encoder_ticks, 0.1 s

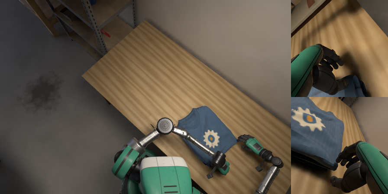R joints 78 63 -49 69 119 -81 -66, 591 -356 880, 6 22 -97, 38 90 23, 34, tips 15 22 124, 21 71 125, 4 72 125, -13 72 122, -28 74 109. L joints 111 -13 -86 80 94 -63 1, 361 -279 890, 2 13 -99, 4 99 13, 33, tips 15 -23 124, 21 -71 126, 4 -71 125, -13 -72 122, -28 -74 109. Torso joints 140. Base. Camera 178 140 2077, 26 17 -95, 56 -83 0
2935,2765,1496,2836,3404,1123,1300,34,15,22,124,21,71,125,4,72,125,-13,72,122,-28,74,109,3316,1904,1064,2957,3122,1326,2055,33,15,-23,124,21,-71,126,4,-71,125,-13,-72,122,-28,-74,109,140,0,0,2048

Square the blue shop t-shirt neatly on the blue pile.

2978,2777,1488,2860,3369,1094,1355,35,15,22,124,21,72,125,4,72,125,-12,72,122,-28,74,109,3366,1959,1066,3013,3168,1362,2080,35,15,-22,124,21,-72,126,4,-72,125,-13,-72,122,-28,-74,109,141,0,0,2048
